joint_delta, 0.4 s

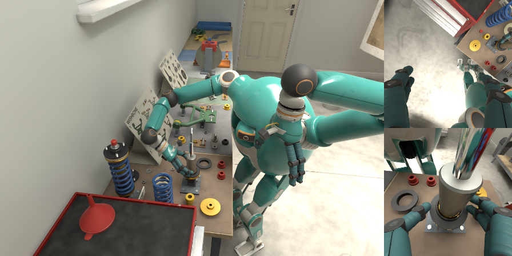R joints 85 45 -65 84 127 -84 -12, 404 -22 113, -62 48 -62, 51 85 15, 70, tips 0 -42 145, 12 47 147, -12 44 149. L joints 43 136 6 103 -40 103 -64, 328 362 448, 0 0 -100, 0 -100 0, 126, tips 0 75 145, 12 -74 147, -12 -74 147. Torso joints 417. Base. Camera 741 686 895, -36 -73 -58, -90 44 0

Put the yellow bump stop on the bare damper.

R546487523339518380428504t500496500i500498500m500502498 L501500500500500500500500 B500500500
